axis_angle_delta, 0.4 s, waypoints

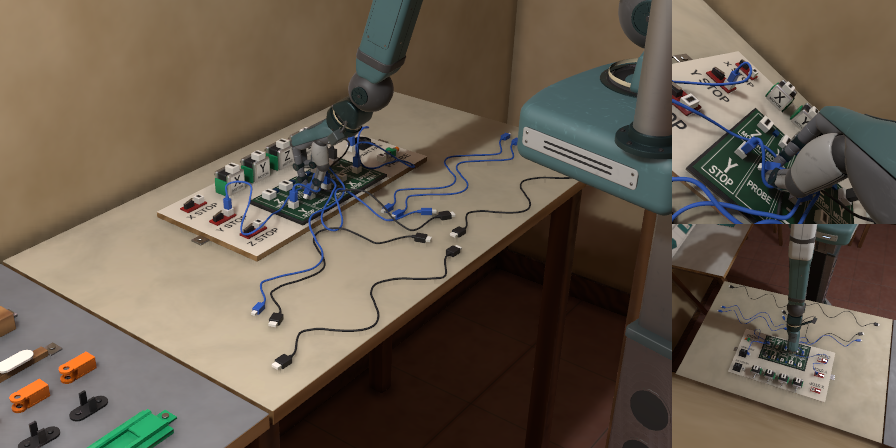R 612 176 50, 1 4 -100, 97 23 2, 1, tips 17 35 125, 16 57 126, 7 44 64. Base. Camera -654 1175 867, 67 -56 -49, -65 -76 -1

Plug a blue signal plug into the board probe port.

position: 0.1 -0.9 1.5; rotation: 0.56 -0.64 -0.52 11.0; gripper: 0.0; thumb: -0.1 0.9 -0.3; index: 0.2 -1.0 -0.3; middle: 0.0 0.0 0.0
base: 0.0 0.0 0.0
